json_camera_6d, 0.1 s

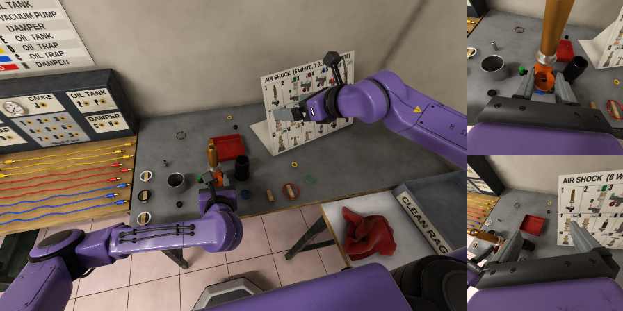R 157 -132 554, -48 -12 87, 79 -49 37, 94. L -51 77 615, -11 -39 92, 99 -10 8, 41. Base. Camera 650, 0 -60 -80
{"right": {"position": [0.157, -0.132, 0.554], "rotation": [-0.376, -0.864, -0.334, 0.790, -0.487, 0.372], "gripper": 0.094}, "left": {"position": [-0.051, 0.077, 0.615], "rotation": [-0.062, -0.917, -0.394, 0.992, -0.101, 0.078], "gripper": 0.041}, "base": [0.000, 0.000, 0.000]}

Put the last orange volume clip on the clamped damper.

{"right": {"position": [0.157, -0.132, 0.554], "rotation": [-0.376, -0.864, -0.334, 0.790, -0.487, 0.372], "gripper": 0.094}, "left": {"position": [-0.051, 0.075, 0.617], "rotation": [-0.058, -0.921, -0.385, 0.993, -0.093, 0.074], "gripper": 0.035}, "base": [0.000, 0.000, 0.000]}
